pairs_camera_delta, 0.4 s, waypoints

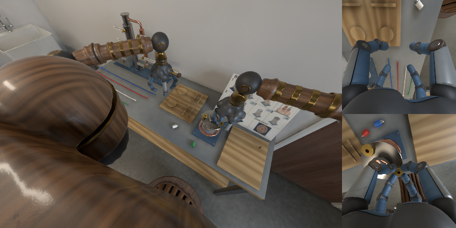R 277 50 681, 0 57 82, -14 81 -56, 22, tips 0 -21 177, 20 -1 177, 1 20 177, -21 1 177. L -49 -167 802, 0 57 82, 21 80 -56, 84, tips 0 52 179, 52 0 179, 0 -52 179, -52 0 179. Camera 1613, 0 -57 -82

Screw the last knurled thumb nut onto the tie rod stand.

R: position x=+0 y=-1 z=+0 rotation rx=-0.1 ry=+25.3 rz=+36.5 grip=-15 thumb thumb_x=+0 thumb_y=+7 thumb_z=-4 index index_x=-12 index_y=+1 index_z=-7 middle middle_x=-1 middle_y=-12 middle_z=-6 ring ring_x=+13 ring_y=-2 ring_z=-6 | L: position x=+0 y=+1 z=+1 grip=+1 thumb thumb_x=+0 thumb_y=+0 thumb_z=+0 index index_x=+0 index_y=+0 index_z=+0 middle middle_x=+0 middle_y=-1 middle_z=+0 ring ring_x=+0 ring_y=+0 ring_z=+0
